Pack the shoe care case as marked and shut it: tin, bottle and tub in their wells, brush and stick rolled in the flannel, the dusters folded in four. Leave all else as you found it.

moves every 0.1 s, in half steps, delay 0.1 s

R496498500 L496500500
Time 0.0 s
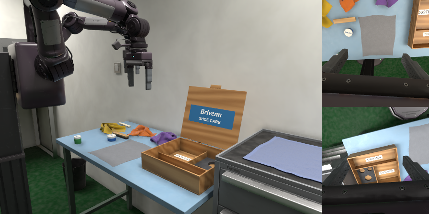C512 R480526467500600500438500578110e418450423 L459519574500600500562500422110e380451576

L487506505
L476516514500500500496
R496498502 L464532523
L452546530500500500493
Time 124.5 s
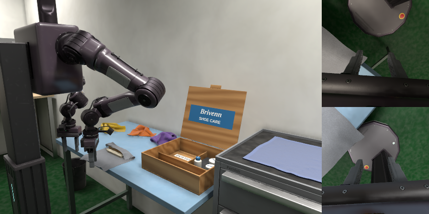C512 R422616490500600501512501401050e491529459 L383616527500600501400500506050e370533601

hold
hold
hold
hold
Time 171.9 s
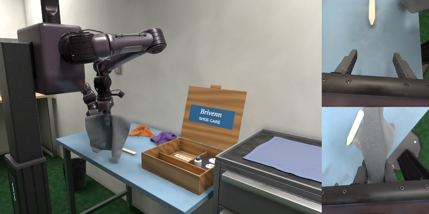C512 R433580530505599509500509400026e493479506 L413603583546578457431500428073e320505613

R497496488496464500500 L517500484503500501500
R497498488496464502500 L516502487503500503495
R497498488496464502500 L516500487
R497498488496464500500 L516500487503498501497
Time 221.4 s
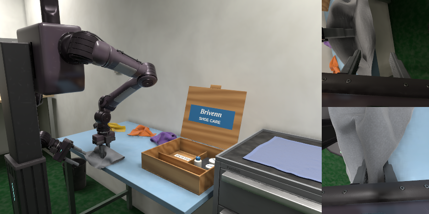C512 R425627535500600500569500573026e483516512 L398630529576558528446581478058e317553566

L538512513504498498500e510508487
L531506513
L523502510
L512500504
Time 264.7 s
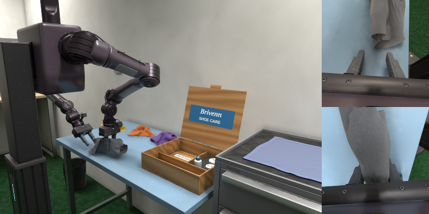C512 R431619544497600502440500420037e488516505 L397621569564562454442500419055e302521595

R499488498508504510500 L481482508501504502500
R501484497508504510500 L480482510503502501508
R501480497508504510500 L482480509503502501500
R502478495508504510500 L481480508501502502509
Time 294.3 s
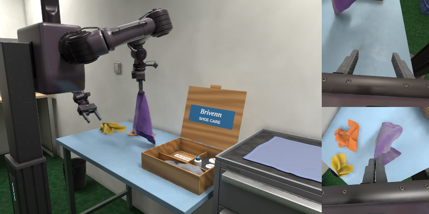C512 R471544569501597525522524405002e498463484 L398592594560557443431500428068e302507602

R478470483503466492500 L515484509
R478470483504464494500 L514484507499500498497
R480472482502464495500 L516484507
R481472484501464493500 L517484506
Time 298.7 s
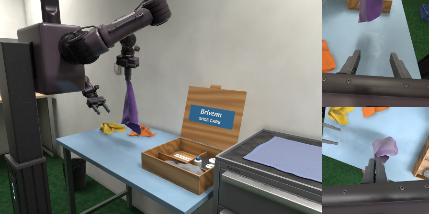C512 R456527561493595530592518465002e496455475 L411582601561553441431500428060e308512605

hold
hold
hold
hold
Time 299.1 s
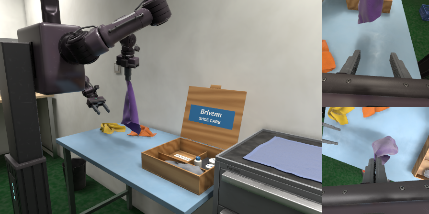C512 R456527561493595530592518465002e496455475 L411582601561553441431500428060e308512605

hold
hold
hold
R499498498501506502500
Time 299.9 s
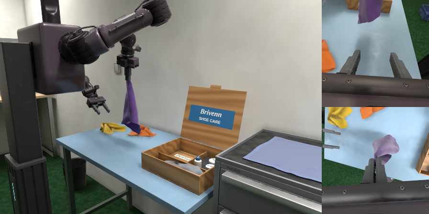C512 R455527561493595530585521451002e497455476 L411582601561553441431500428060e308512605

R498498501497534508500
R500498500497534510500
R500498500497534510500e499498507
R500498500499534509500
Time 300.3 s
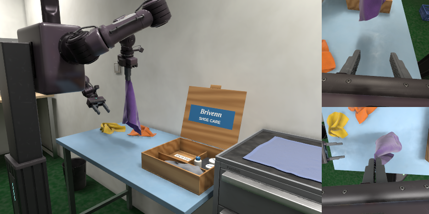C512 R455527562494595529570525433002e497455477 L411582601561553441431500428060e308512605

R498498501499534507500
R497500499497534508500
R498498501497534510500
R500498500497534510500
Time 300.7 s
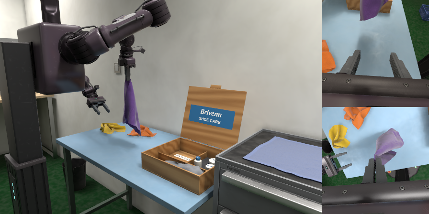C512 R455527563496596529546527415002e496455480 L411582601561553441431500428060e308512605

R500498500497534510500e497498510
R498500501497534510500e492488507
R497500499497532508500e490482506
R499498498499534507500
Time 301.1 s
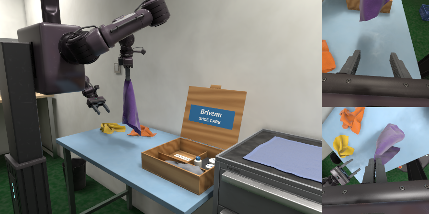C512 R455527564497596527520527406002e495453481 L411582601561553441431500428060e308513605

R500498500499534509500
R498498501499534509500
R500498500499534507500
R499500498499534507500e494494511
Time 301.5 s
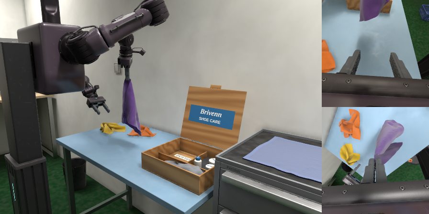C512 R455527565498596527493527404002e495454483 L411582601561553441431500428060e308512605

R497498499499534507500e490486508
R497498499499534507500e488482507
R499498498499534507500
R500498500499534507500
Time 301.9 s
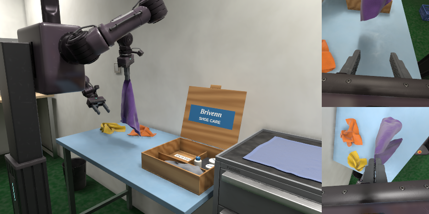C512 R454527565500597526466524409002e493451484 L411582601561553441431500428060e308512604

R500500500499534507500
R500500500499534507500e494498513
R498498501499534507500e490486508
R497498499499534507500e487482505
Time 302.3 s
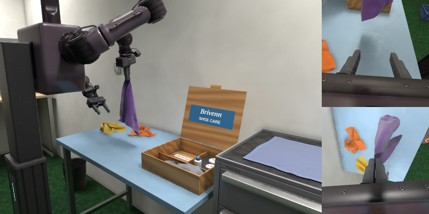C512 R454527566501597525445521419002e492451485 L411582601561553441431500428060e308513605

R497498499499534507500
R497498499499530507500
R499500498499526507500
R501500497500520504500
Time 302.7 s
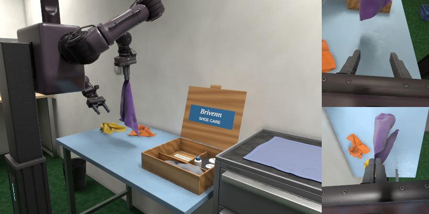C512 R454527566501597523424516436002e491449487 L411582601561553441431500428060e308513605

R501498497501514502500
hold
R498498496500502500500
hold
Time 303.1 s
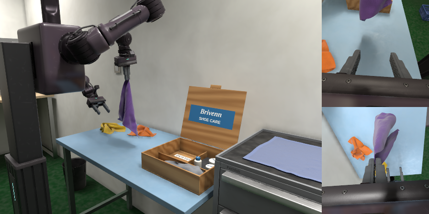C512 R454527567502597523420515441002e491449488 L411582601561553441431500428060e308513605

hold
hold
hold
hold
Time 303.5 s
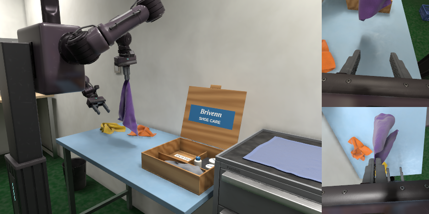C512 R454527567502597523420515441002e491449488 L411582601561553441431500428060e308513605

hold
hold
hold
hold
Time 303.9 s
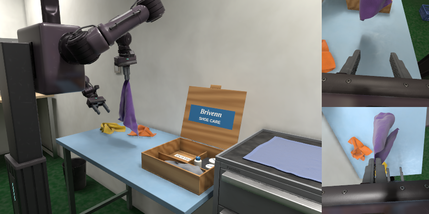C512 R454527567502597523420515441002e491449488 L411582601561553441431500428060e308513605

hold
hold
hold
hold
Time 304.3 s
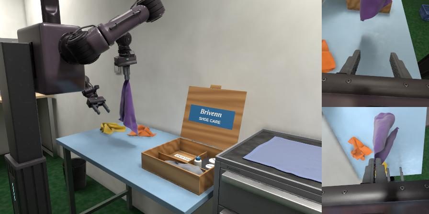C512 R454527567502597523420515441002e491449488 L411582601561553441431500428060e308513605

hold
hold
hold
hold
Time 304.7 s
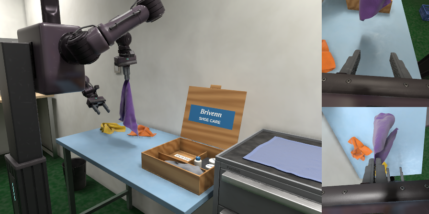C512 R454527567502597523420515441002e491449488 L411582601561553441431500428060e308513605

hold
hold
hold
hold
R500500496500502500500 L503498490499494498500
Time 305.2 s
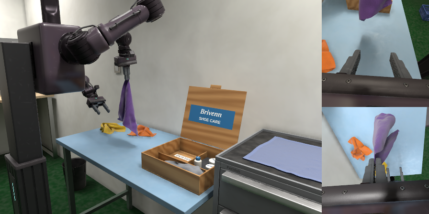C512 R454527567502597523420515441002e491449488 L411582601561553441431500428060e308513605

R500500496500506500500 L507498484498490496497
R498498496500510500500 L509496479500486496500
R498498496500510500500e495492504 L512494476500484496500
R498498496500512500500e493488503 L514494471498480496500
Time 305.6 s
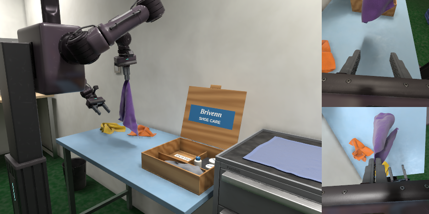C512 R454527567503597522417515446002e490449488 L412582598567552447437501422060e305511603

R500498496500514500500 L516494470498478494500
R500500496500514500500e493494505 L516492470500478494497
R501500497502514499500 L514494471500478494496
R501498497500514500500e493492505 L514494471498478494500
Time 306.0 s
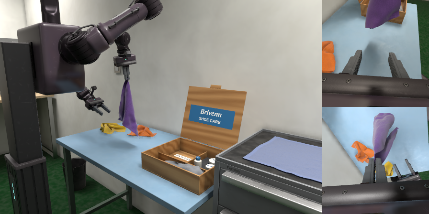C512 R454527567506597522412515456002e488447489 L416581591578548459453502412053e299506600

R499498498500514500500 L516494470498478494500
R499498498500514500500e492492507 L514494471500478494500
R500498496500514500500 L513494469500478494496
R500498496500514500500e493492505 L513494469500478494500
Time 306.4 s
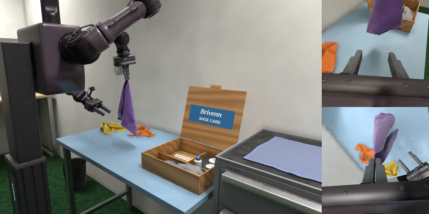C512 R454527567508598521407515465002e487445490 L420580585586544473468503405049e297506598

R500500496502514499500 L513494469498480494500
R500500496502514499500e493492505 L514494471498480494500
R498500496500514500500 L514494471500478494496
R499498498500514500500 L514494471500478494500
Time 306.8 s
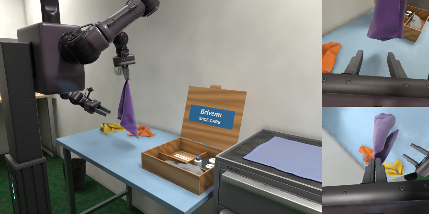C512 R454527566511597520404515475002e485443491 L423578579591539487484503401045e296510595

R499498498500514500500 L512494471498478494500
R500498496501514502500e493496505 L512494471498478494500
R500498496501514502500 L512496471500478494497
R500498496500514500500e490492506 L513494469500478494500
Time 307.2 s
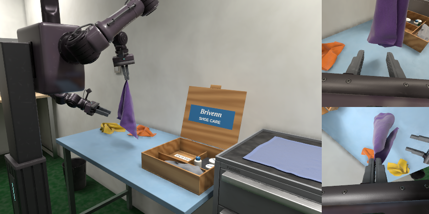C512 R454527567512597519402515485002e484443492 L425578574593536500499502400042e295516591

R500498496500512500500 L512494471498478494500
R499498498500512500500 L511496474498480494500
R499500498500512500500e489490505 L510496477500484496500
R500500496500508500500 L506498483501488497500
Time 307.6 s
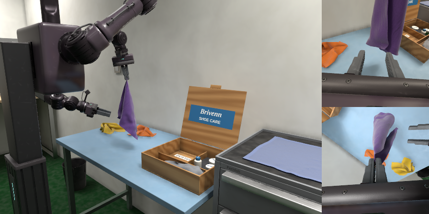C512 R454527567514598517401515495002e482440493 L428577568594532515516500401042e295530579

R500500496500504500500 L504496488499492498497e507520484
L501498491499496498497e505510496
L500498496500498500497
L499500498500500500497
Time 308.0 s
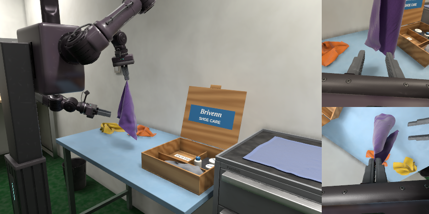C512 R454527566514598517401515497002e482440493 L429577566593531519520500402039e296533577

R498498496502502499500
hold
R498498496500500500500
R501498497
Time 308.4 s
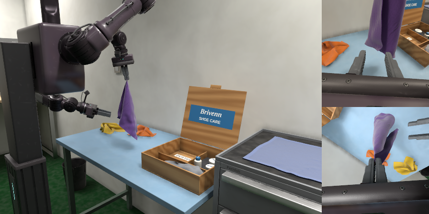C512 R454527566514597517401515498002e481440493 L428577566593531519520500402039e296533577

R501498497
hold
hold
hold
hold
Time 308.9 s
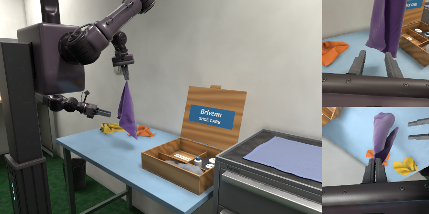C512 R454527566514597517401515498002e481440493 L429577566593531519520500402039e296533577

hold
hold
hold
hold
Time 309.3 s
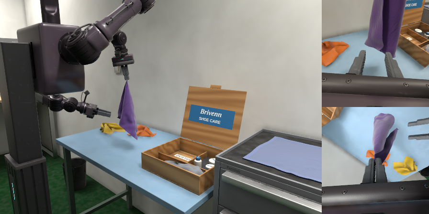C512 R454527566514597517401515498002e481440493 L428577566593531519520500402039e296533577

hold
hold
hold
L509500496500502500500
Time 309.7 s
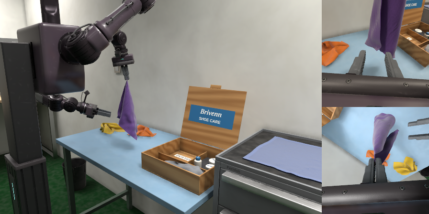C512 R454527566514597517401515498002e481440493 L428577566593531519520500402039e296533577

L518504497501504497500
L530510499502508495500
L540512497502510495497
L542512498500512496500
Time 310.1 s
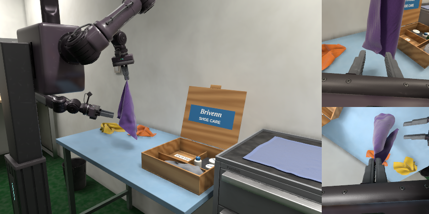C512 R454527566514597517401515498002e481440493 L434578566595528515516500401039e298535577

L540512497500512496500
L529508497500508496500
L516504498501504497500
L507502497
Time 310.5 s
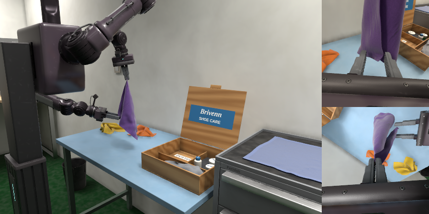C512 R454527567514597517401515498002e481440493 L442581566597525508509500400036e305541578

L501500497500502500500
hold
hold
hold
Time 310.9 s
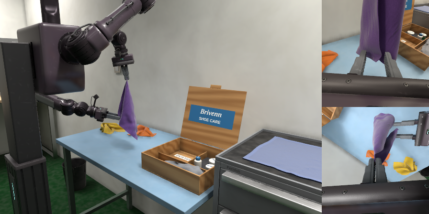C512 R454527566514597517401515498002e481440493 L442581566597525507508500400036e305540578

hold
hold
hold
hold
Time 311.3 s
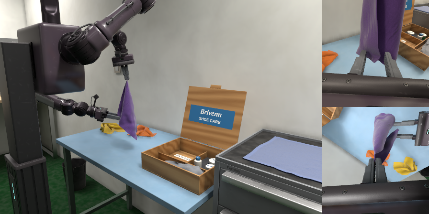C512 R454527566514597517401515498002e481440493 L442581566597525507508500400036e305540578

hold
hold
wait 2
L498498496502500499464
hold
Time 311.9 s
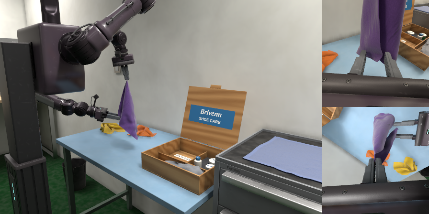C512 R454527566514597517401515498002e481440493 L442581566597525508508500400036e305540578

L501500497
hold
hold
hold
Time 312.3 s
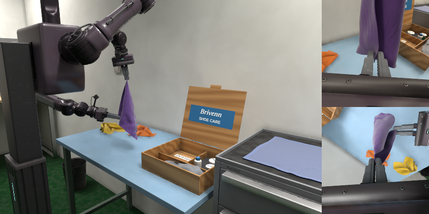C512 R454527566514597517401515498002e481440493 L442581566597524508508501400002e305541578

hold
hold
hold
hold
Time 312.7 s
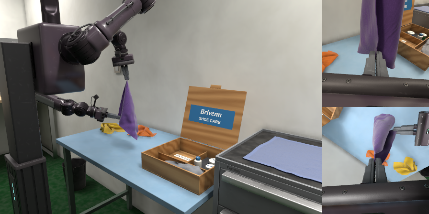C512 R454527566514597517401515498002e481440493 L442581566597524508508501400002e305541578

hold
hold
hold
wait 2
R500500496 L488494503500504504500
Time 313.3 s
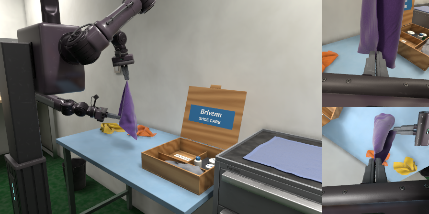C512 R454527566514597517401515498002e481440493 L442581566597524508508501400002e305541578

R500502496501498502500 L477490512502510510500
R501502493502496504500 L467488520502514514500
R501504491500496506500 L460486525503518518500
R501506487500496506500 L457482526505522522500
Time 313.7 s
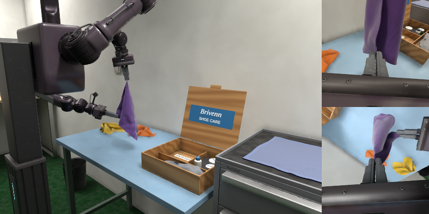C512 R454527566512598518401513496002e483441491 L436579570595533500500502400002e300529587

R500508485500496506500 L457480526503524524500
R500508485501496508500 L460478525503526524500
R500508483501496508500 L464478523503526524500
R499508481502496506500 L468478522503524524500
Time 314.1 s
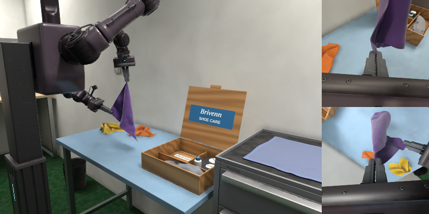C512 R454529563506598519401507492002e487444487 L427575577586549485481503402002e298509598

R499508481502494506500 L471478520505524524500
R499510481500494506500 L476478516505524524500
R499510481500496506500 L484476513505524524500
R498512479498496505500 L488474513509526522500
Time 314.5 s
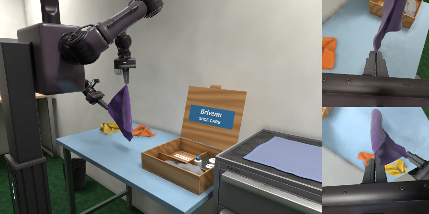C512 R454531560501598520401504489002e490446484 L422570581573563474465501406002e299503601

R497514477497496503500 L492472512512526519500
R496514474497496503500 L494470511514526518500
R495514472497496503500 L496468512514526518500
R494516470496496502500e506502489 L498468512514526518500
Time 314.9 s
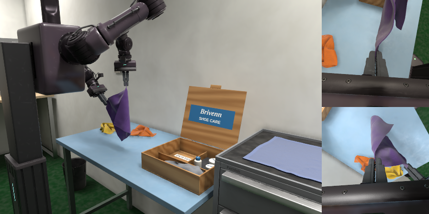C512 R453535555497598518401500485002e492449480 L420563585555577467446502416002e309510606

R494518468496496502500 L501470513516528517500e577516536
R490518470499496503500 L503472512516528519500e583496540
R488518470497496503500 L506472510515526520500e579472541
R489516472497496503500 L507478508514526518500e570444539
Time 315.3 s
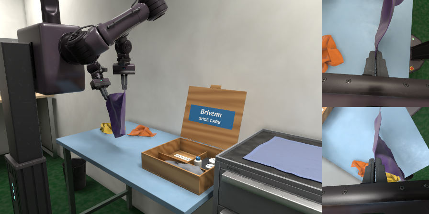C512 R452538550496599516402499482002e493449478 L420558588539586466431503427002e321511612

R485516474497496503500 L506484509515524516500e558428532
R481514475497496503500 L506486509516524507500e543438521
R478514479495496504500 L509490507516526498500e533458512
R473514481493496505500 L513492506517528493500e527470508
